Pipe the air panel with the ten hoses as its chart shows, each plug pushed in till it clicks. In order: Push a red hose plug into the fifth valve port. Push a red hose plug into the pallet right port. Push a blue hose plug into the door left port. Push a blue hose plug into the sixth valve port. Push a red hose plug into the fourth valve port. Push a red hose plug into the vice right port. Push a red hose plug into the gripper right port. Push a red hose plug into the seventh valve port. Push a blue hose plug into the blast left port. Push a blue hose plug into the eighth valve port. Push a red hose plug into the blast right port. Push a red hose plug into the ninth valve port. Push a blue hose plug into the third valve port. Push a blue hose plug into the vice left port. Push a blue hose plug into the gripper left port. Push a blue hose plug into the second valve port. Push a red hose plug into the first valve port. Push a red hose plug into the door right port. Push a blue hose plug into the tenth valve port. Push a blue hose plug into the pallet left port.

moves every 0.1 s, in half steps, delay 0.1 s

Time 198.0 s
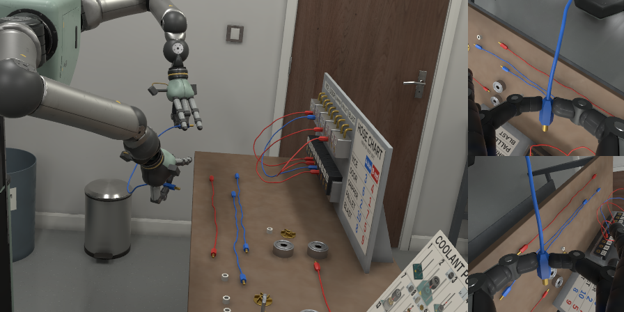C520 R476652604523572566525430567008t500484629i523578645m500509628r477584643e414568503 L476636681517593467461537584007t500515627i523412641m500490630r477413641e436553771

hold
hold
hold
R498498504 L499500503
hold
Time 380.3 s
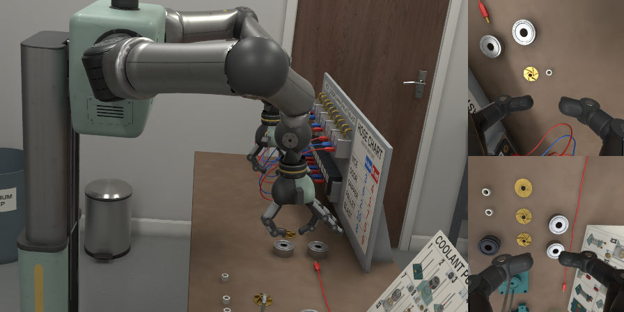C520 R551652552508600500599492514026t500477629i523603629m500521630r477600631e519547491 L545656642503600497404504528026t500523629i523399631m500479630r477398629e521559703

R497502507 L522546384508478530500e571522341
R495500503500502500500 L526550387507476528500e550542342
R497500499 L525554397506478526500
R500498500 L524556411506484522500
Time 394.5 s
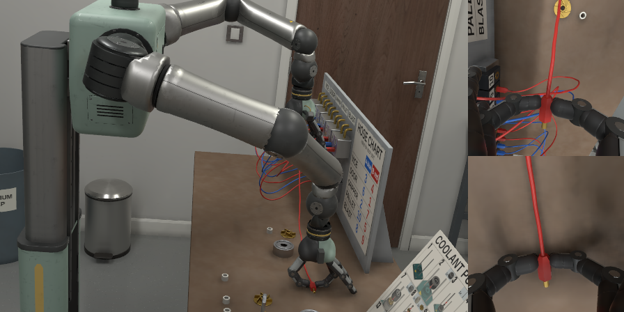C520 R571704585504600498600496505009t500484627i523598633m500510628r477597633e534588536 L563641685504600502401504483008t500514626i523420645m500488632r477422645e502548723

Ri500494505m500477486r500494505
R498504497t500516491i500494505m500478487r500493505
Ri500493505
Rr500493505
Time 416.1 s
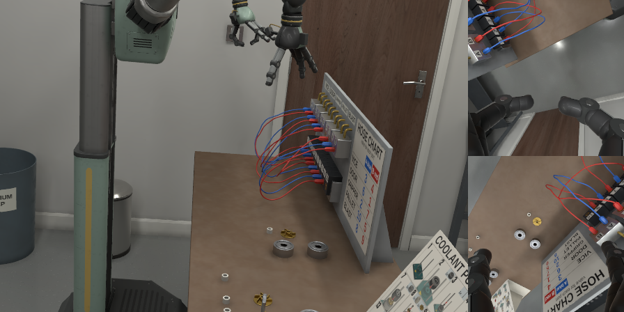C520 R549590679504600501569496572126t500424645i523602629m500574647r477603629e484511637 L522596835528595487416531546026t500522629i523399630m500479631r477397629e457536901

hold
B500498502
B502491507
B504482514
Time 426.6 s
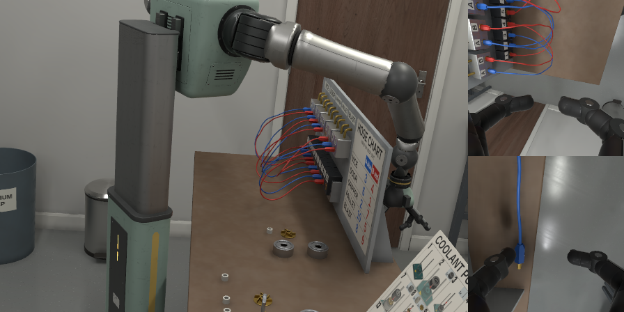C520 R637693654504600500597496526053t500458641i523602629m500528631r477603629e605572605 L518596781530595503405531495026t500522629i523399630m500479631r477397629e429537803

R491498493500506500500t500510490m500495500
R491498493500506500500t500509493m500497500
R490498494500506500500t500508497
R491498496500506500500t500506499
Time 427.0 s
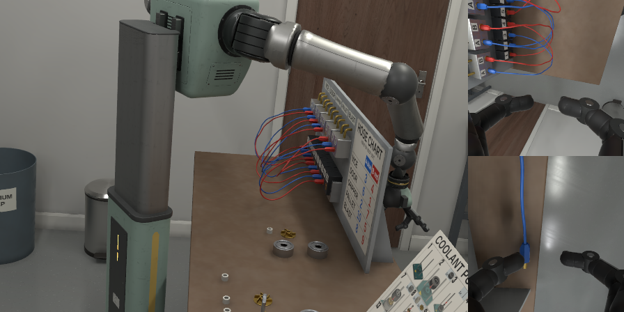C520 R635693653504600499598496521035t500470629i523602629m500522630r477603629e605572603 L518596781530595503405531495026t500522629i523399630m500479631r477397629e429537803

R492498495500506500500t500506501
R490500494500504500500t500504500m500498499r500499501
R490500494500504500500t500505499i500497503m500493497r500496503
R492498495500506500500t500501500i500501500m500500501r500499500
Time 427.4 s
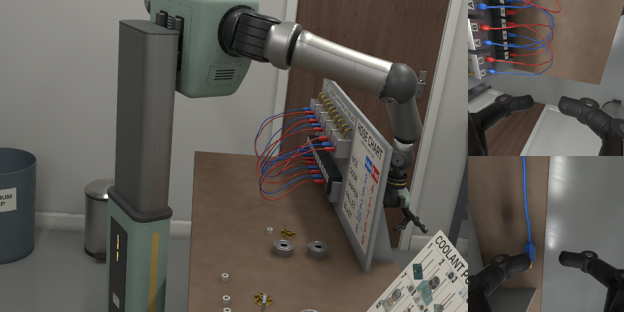C520 R634693652504600499598496518027t500476629i523602629m500521630r477602629e604572602 L518596781530595503405531495026t500522629i523399630m500479631r477397629e429537803

R492498495500506500500t500501500i500500499m500498500
R491498493501506497500i500501499m500503502r500503498
R490498494501506497500i500502498r500501499
R490498494500506500500r500501500
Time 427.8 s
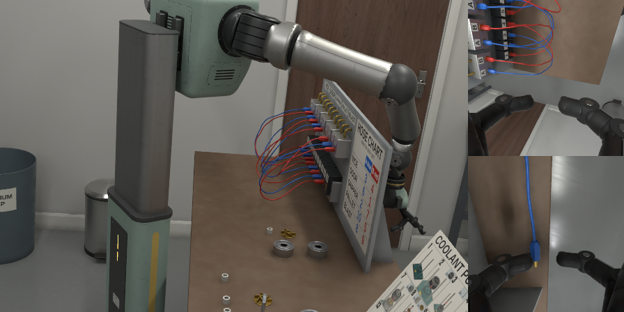C520 R632693651505600499599495513025t500477629i523600632m500519630r477603629e604572600 L518596781530595503405531495026t500522629i523399630m500479631r477397629e429537803

R492498495500506500500
R492498495500506500500r500502498
R491500496500506500500r500502498
R490500494500506500500e501496502
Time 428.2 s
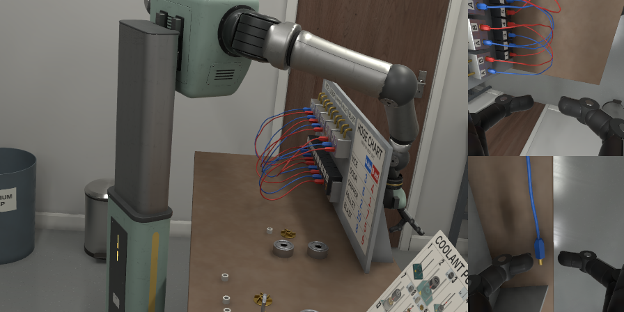C520 R631693651505600499600495508026t500477628i523601631m500520631r477601630e603573599 L518596781530595503405531495026t500522629i523399630m500479631r477397629e429537803

R490498494500504500500r500502498
R492498495500504500500
hold
R496498498500502500500
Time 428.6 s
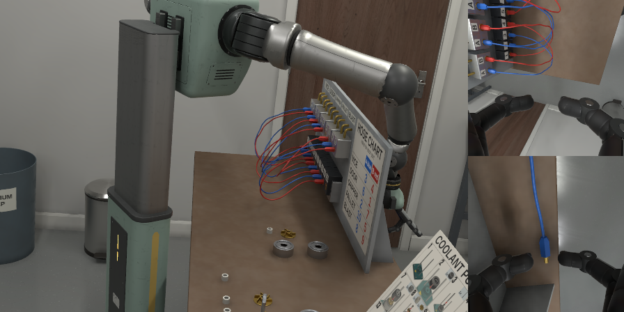C520 R629693650505600499600495505026t500477628i523601631m500520631r477601631e603572599 L518596781530595503405531495026t500522629i523399630m500479631r477397629e429537803

hold
hold
hold
R499504498
R499512498
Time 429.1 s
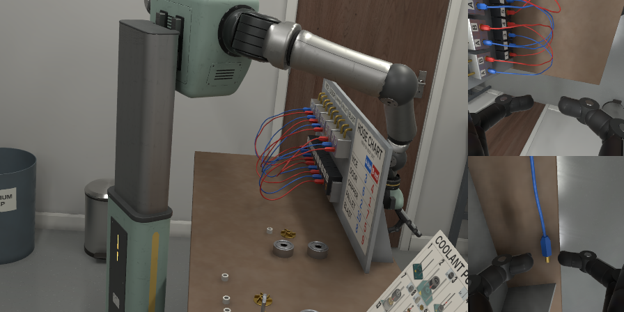C520 R629693650505600498600495504026t500477628i523601631m500520631r477601631e603572599 L518596781530595503405531495026t500522629i523399630m500479631r477397629e429537803

R501520497500498500500
R501528497500496500500
R500532496500496500500
R501530497
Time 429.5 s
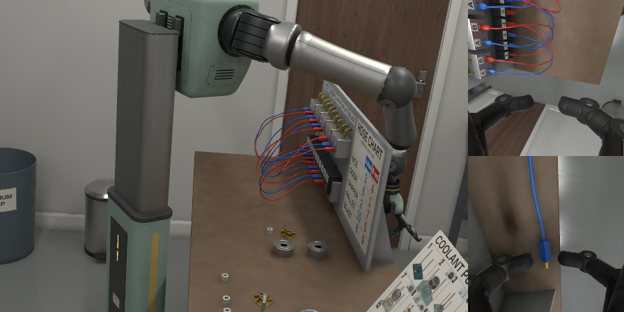C520 R629699649504600498600496506026t500477628i523601631m500520631r477601631e603575601 L518596781530595503405531495026t500522629i523399630m500479631r477397629e429537803

R499524498
R500522500
R499516498t500503501i500502498m500496500r500502498
R499508498t500504501m500495500
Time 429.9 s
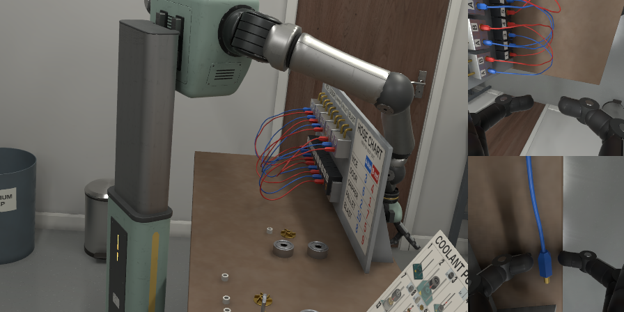C520 R630704649504600499600496506025t500478627i523601631m500520630r477601631e603578603 L518596781530595503405531495026t500522629i523399630m500479631r477397629e429537803

R499506498
R501504497m500495501
Rt500502502m500496501
Rm500496501
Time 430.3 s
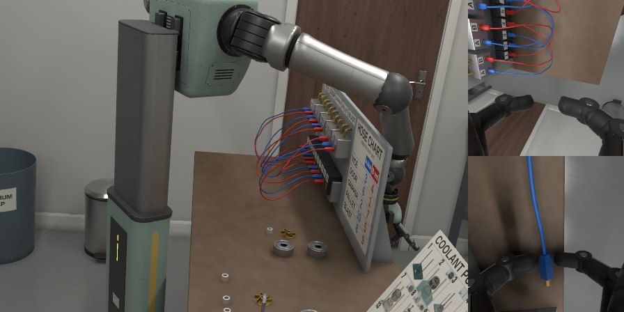C520 R629704649504600499600496506016t500481627i523600631m500515630r477600631e603578603 L518596781530595503405531495026t500522629i523399630m500479631r477397629e429537803

Rt500503501m500495500
Rt500501500i500502498m500495498r500502498
R500504496t500507496i500499500m500486491r500499500
Rt500513492i500496503m500478483r500497503
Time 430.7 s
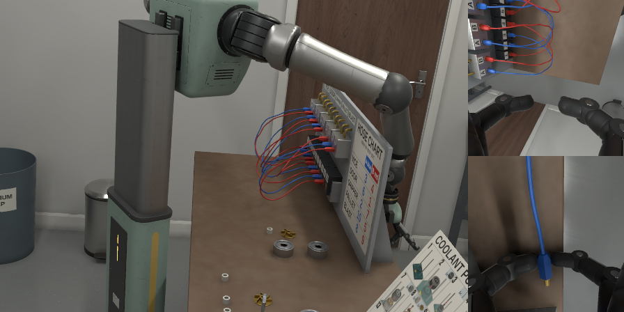C520 R629704649504600499600496506012t500482628i523600632m500512630r477600632e603578603 L518596781530595503405531495026t500522629i523399630m500479631r477397629e429537803

Rt500515491i500494504m500476482r500495504
Rt500516492i500495504m500476484r500495504
Ri500497502m500478487r500495504
R499504498t500516491r500495503
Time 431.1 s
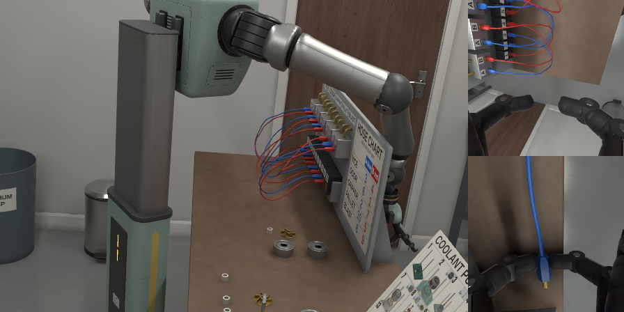C520 R629704649504600499600496506008t500483627i523590639m500509627r477594637e603578603 L518596781530595503405531495026t500522629i523399630m500479631r477397629e429537803

Ri500499501
Ri500497502r500497502
Rr500494503
hold
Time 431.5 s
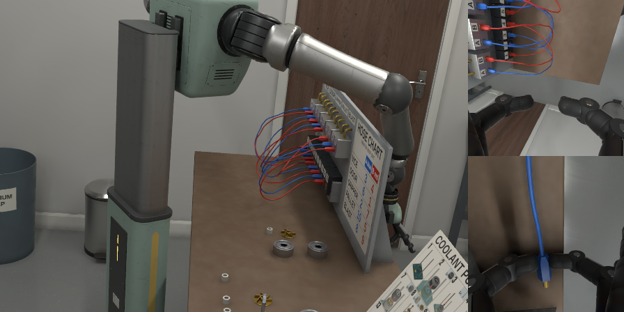C520 R629704649504600499600496506008t500484627i523588640m500509628r477589640e603578603 L518596781531595503405531495026t500522629i523399630m500479631r477397629e429537803

hold
Rm500478487r500495502
Rr500495502
hold
hold
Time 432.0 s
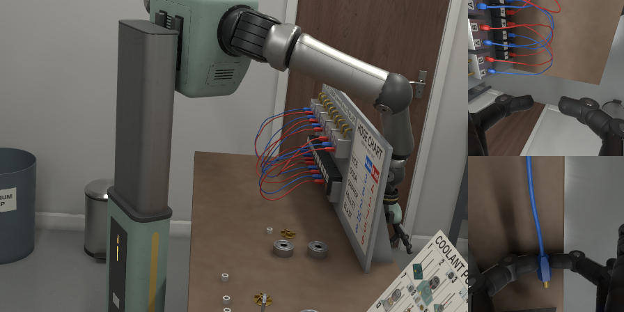C520 R629704649504600499600496506008t500484627i523587641m500509628r477579644e603578603 L518596781530595503405531495026t500522629i523399630m500479631r477397629e429537803

R501496497500498500500
R502486496502494499500
R505464497501486497500
R508438498501478497500t500517489r500499501
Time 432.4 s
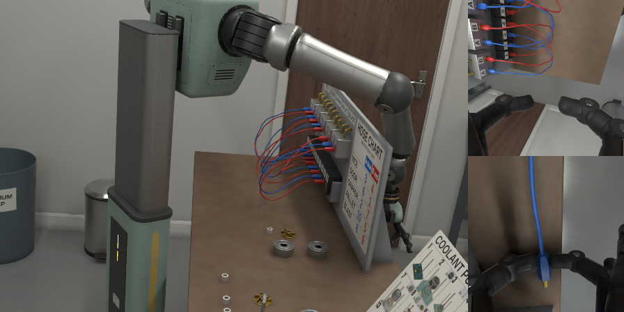C520 R630701649505600499599495512008t500484628i523587641m500509628r477579644e603576601 L519596781530595503405530495026t500522629i523399630m500479631r477397629e429537803

R507420500500472500500
R507410500500470500500e502452480
R507400503500470500500e501444478
R503392505500472500500
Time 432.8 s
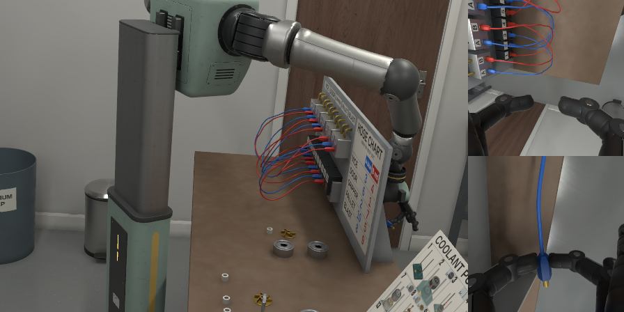C520 R633681650506600501594494534008t500484628i523587641m500509628r477578645e603565594 L518596781530595503405531495026t500522629i523399630m500479631r477397629e429537803

R499384510498472501500
R497372514498472501500
R494368513498470501500e495444491
R494368513498470501500e496444493
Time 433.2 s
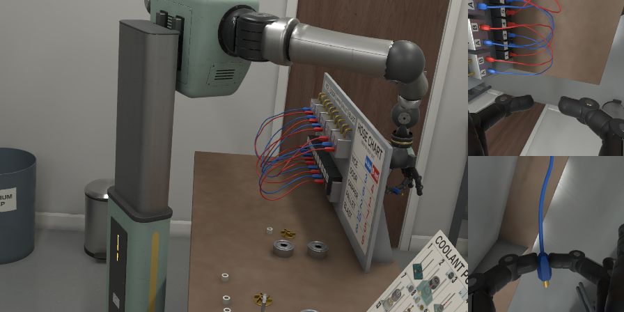C520 R632654652505600502584494553008t500484628i523587641m500509628r477578645e601554589 L518596781530595503405531495026t500522629i523399630m500479631r477397629e429537803

R493370516498472501500t500516488m500479488e497430507
R493370516498472501500e495416515
R495370515498472501500e490406518
R494370513498472501500e483404519
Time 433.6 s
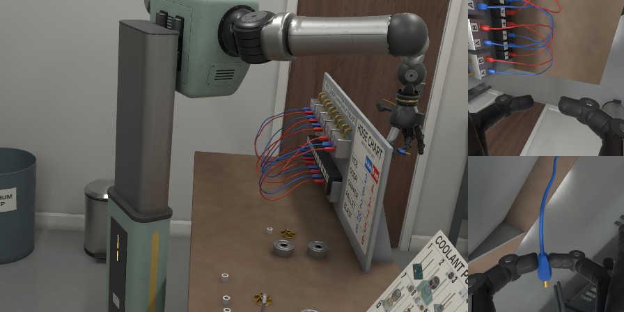C520 R631626656505600503571495570008t500484628i523587641m500509629r477578645e599537589 L518596781530595503405531495026t500522629i523399630m500479631r477397629e429537803

R495366515497470499500e478404522
R493370516498470497500e472408524
R490370522497466488500e466408520
R488372526496462477500e458412516
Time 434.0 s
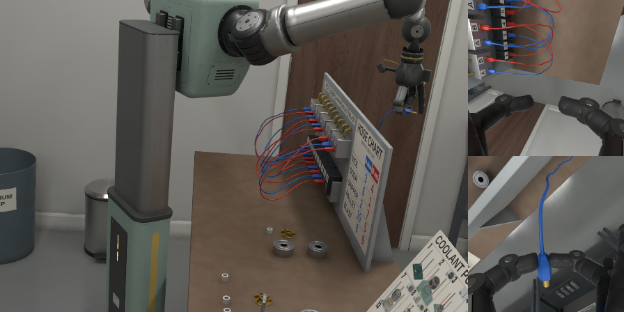C520 R630597660509600503551493586008t500484628i523587641m500509629r477578645e592516592 L518596781530595503405531495026t500522629i523399630m500479631r477397629e429537803

R484376528496462470500e457426509
R483374531497460464500e457440502
R484378533499458463500e458448500
R486378532498456462500e456454496
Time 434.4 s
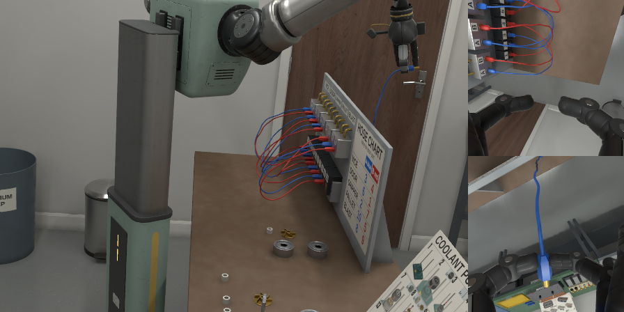C520 R628569668533594508519485597008t500484628i523587641m500509629r477578645e582502591 L518596781530595503405531495026t500522629i523399630m500479631r477397629e429537803

R487378529501458462500e459464490
R486382527504460463500e462476479
R488388523509458464500e476502460
R489396516517458466500t500517487m500479489
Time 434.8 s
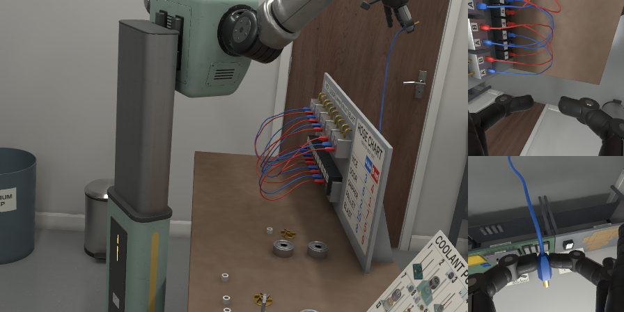C520 R625543675553581524483482597008t500484628i523587641m500509629r477578645e574498586 L518596781530595503405531495026t500522629i523399630m500479631r477397629e429537803

R489400513523458468500
R490402511524458470500e507556445
R492400510525460471500e517564455
R493398511529462474500e526568466
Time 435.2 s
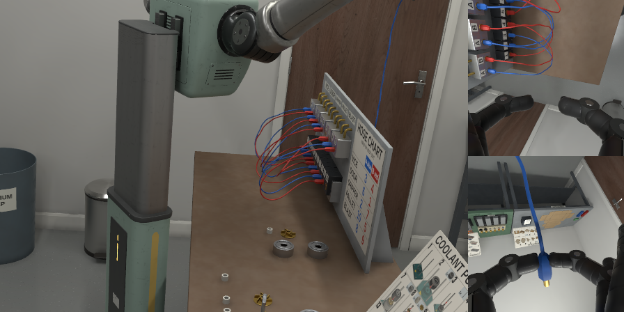C520 R624520678558561555449475582008t500484627i523587641m500510630r477578645e575509574 L518596781530595503405531495026t500522629i523399630m500479631r477397629e429537803

R493392509530464475500e525560476
R496390505528468481500e521548485
R497386502530470484500e520538495
R496388500531470486500e512526497
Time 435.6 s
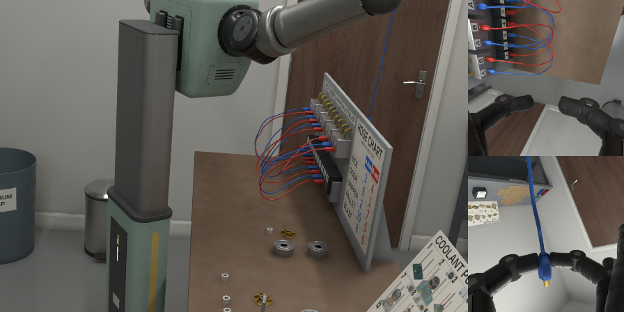C520 R623496680548538579426468560008t500485627i523587641m500510630r477578645e579519570 L518596781530595503405531495026t500522629i523399630m500479631r477397629e429537803

R496392500530472487500e505514497
R496404500526476489500m500478487
R496436500518484491500
R497464502510490494500
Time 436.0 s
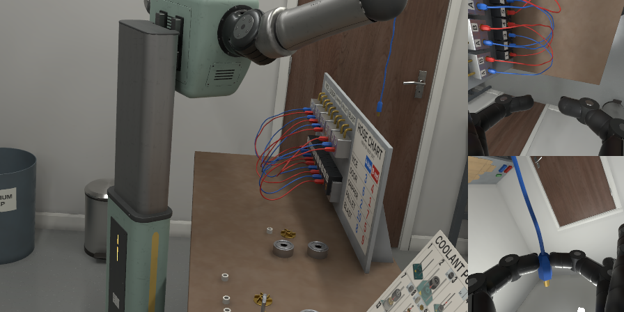C520 R623476681536519592415466540008t500485627i523587641m500510630r477578645e580521570 L518596781530595503405531495026t500522629i523399630m500479631r477397629e429537803

R498484501
R497496499
hold
R496498498502500499500
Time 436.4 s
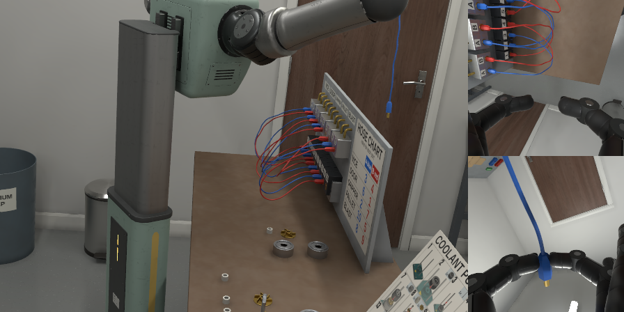C520 R623474681534516593414466537008t500485627i523587641m500510630r477578645e581521571 L518596781530595503405531495026t500522629i523399630m500479631r477397629e429537803

hold
hold
hold
hold
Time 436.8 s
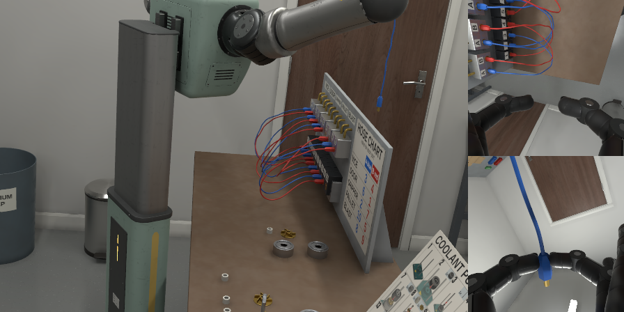C520 R623474681534516593414466537008t500485627i523587641m500510630r477578645e581521570 L518596781530595503405531495026t500522629i523399630m500479631r477397629e429537803

B497501497
B489504489
B478508478
B468512468
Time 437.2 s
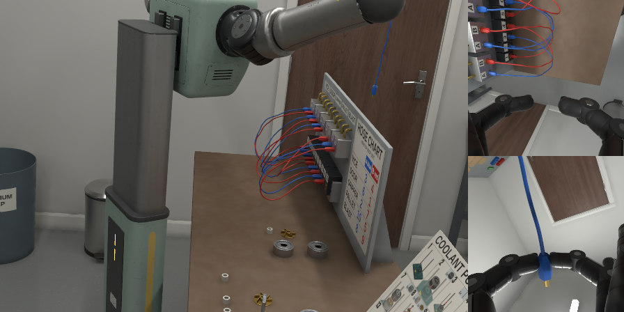C520 R621475676537516592415466540008t500485627i523587641m500510630r477578645e573522565 L519597779530595502405530498026t500522629i523399630m500479631r477397629e428537803

B460515460
B453518452
B446521445
B443523442
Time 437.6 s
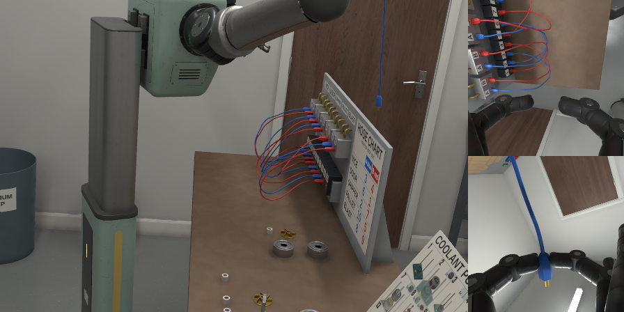C520 R597473649550515585421466552008t500485627i523587641m500510630r477578645e536522548 L512596766531595498406531512026t500522629i523399630m500479631r477397629e427537804

B441525439
B440525438
B440525438
B443523442
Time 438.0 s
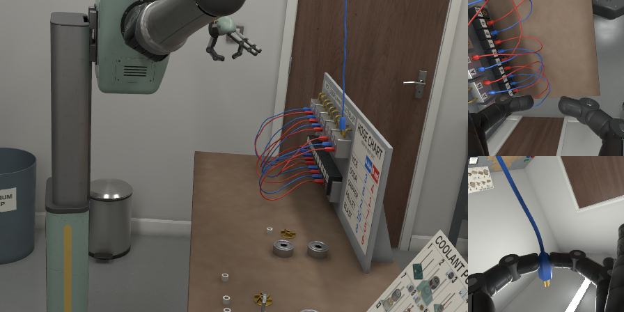C520 R564474622565516574433466566008t500485627i523587641m500510630r477578645e485521534 L502596753529595492410530530026t500522629i523399630m500479631r477397629e427537806

B447521445
B453518451
B460516458
B467513467
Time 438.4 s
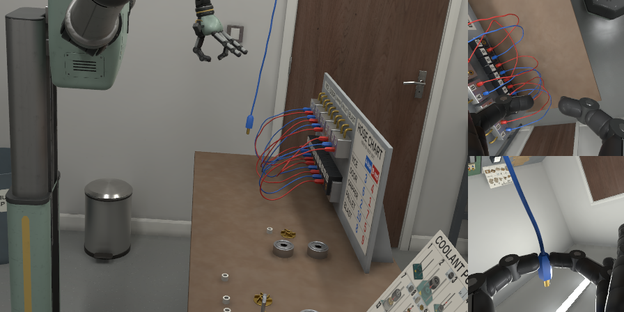C520 R533473604576515564444466575008t500485627i523587641m500510630r477578645e443521530 L492596743528595488415531543026t500522629i523399630m500479631r477397629e427537807

B477508477
B486504486
hold
hold
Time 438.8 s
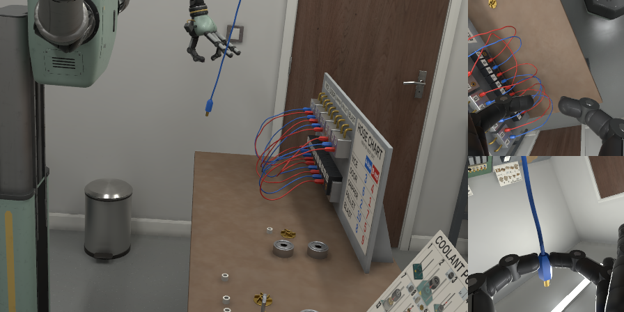C520 R523473601579516560447466578008t500485627i523587641m500510630r477578645e429521530 L489596741528595486417531547026t500522629i523399630m500479631r477397629e427537807

hold
hold
R489496502500500500500
hold
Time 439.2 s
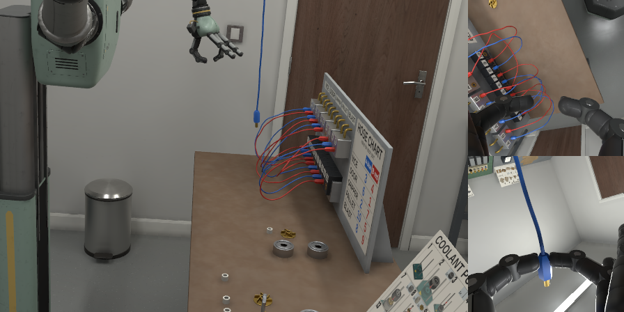C520 R525474600578516560447466578008t500485627i523587641m500510630r477578645e429521530 L491596740527595486417530547026t500522629i523399630m500479631r477397629e427537807

hold
hold
hold
R502500499
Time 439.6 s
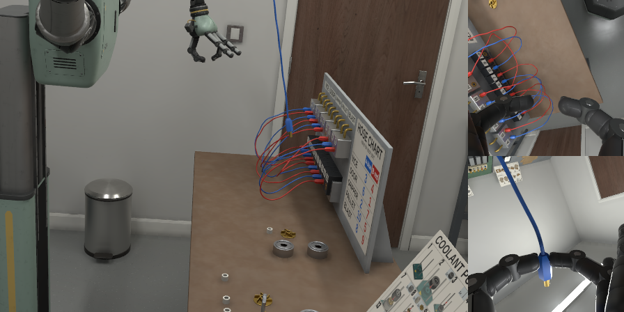C520 R524474600578516560447466578008t500485627i523587641m500510630r477578645e429521530 L490596741527595486417531547026t500522629i523399630m500479631r477397629e426537807

hold
R494502501 L496502500
R491514501e500518500 L494516501e500518500
R493530500e501534502 L496530500e502534499
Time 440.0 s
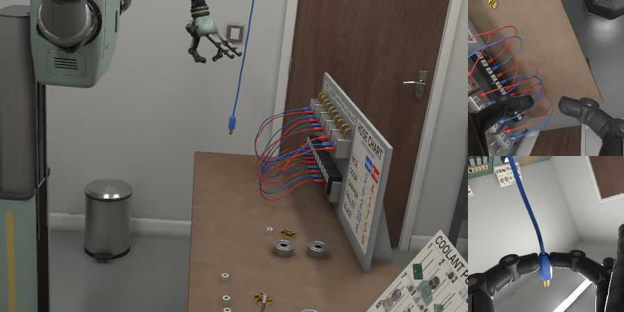C520 R524476600578516560447466578008t500485627i523587641m500510630r477578645e429523529 L490598741527595486417531547026t500522629i523399630m500479631r477397629e426538807

R497536499e504538502 L498536501e502540499
R501530502e504530502 L500530500e502532499
R498518501 L498518501
L497504499
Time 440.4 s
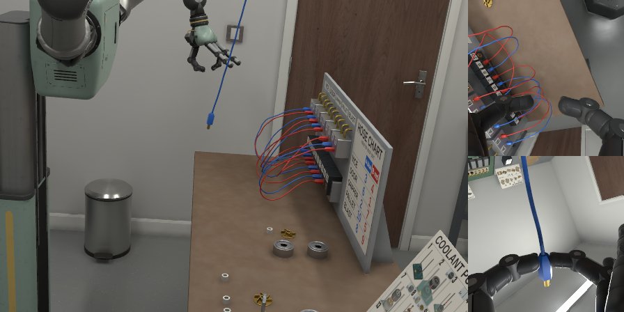C520 R524482600578516560447466578008t500485627i523587641m500510630r477578645e429530530 L490605741527595486417530547026t500522629i523399630m500479631r477397629e426545807

hold
hold
hold
hold
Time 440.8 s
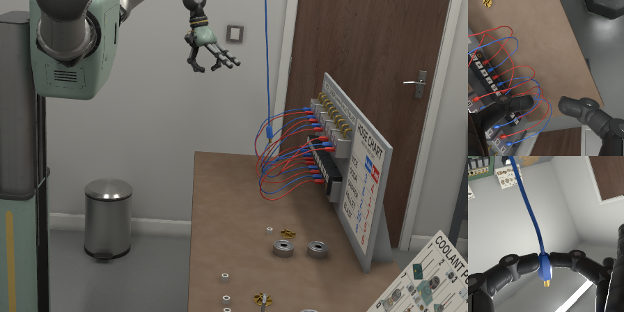C520 R524482600578516560447466578008t500485627i523587641m500510630r477578645e429530529 L490604740527595486417531547026t500522629i523399630m500479631r477397629e426545807

hold
R496504509 L498504504
R493512523 L497514511501498502500
R489528551497498499500 L495534524502494503500e494508501
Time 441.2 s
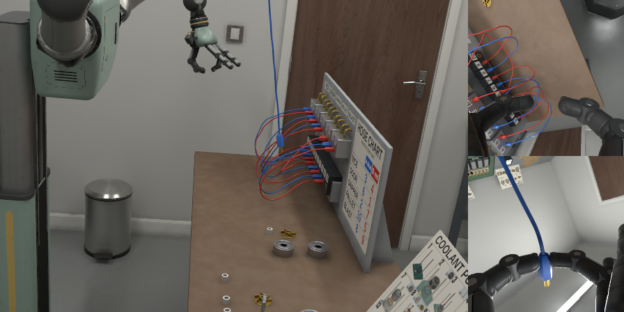C520 R524484602578516560447466578008t500485627i523587641m500510630r477578645e429530529 L490606741527595487417530547026t500522629i523399630m500479631r477397629e426546808

R484548579494498501500 L497552534503490505500e491516505
R483562601494498501500 L498566543502490508500e492528507
R484566610494498501500 L497574550503488510500e494528506
R483570612494496501500 L497576550505488509500
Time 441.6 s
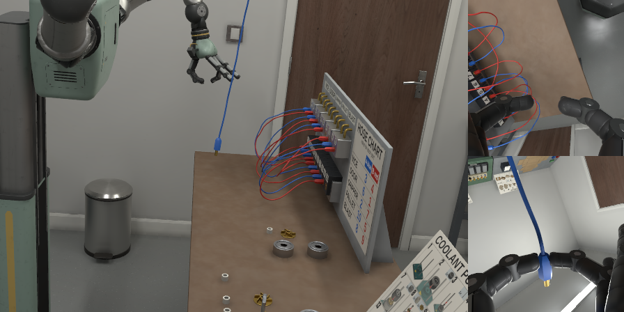C520 R521496622578519560447469579008t500485627i523587641m500510630r477578645e432529531 L490620750522597491412524541026t500522629i523399630m500479631r477397629e424551809

R481568609493496500500 L496574549505488509500
R480568607493496500500e535466531 L497572546505488509500
R480568607494496501500e536456541 L498568543504490507500
R479568606494498501500 L496552533503492505500
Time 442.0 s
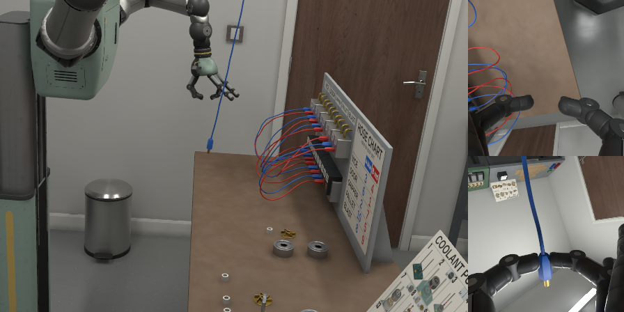C520 R518512647576523561445473579008t500485627i523587641m500510630r477578645e440522537 L490636761516599495407516534026t500522629i523399630m500479631r477397629e423556810

R480568607492498502500 L496534521502494503500
R482566606494496501500 L497514511
R482568606493496500500e555448584 L499504503
R481568605493498500500e551446598 L499498498502500499500
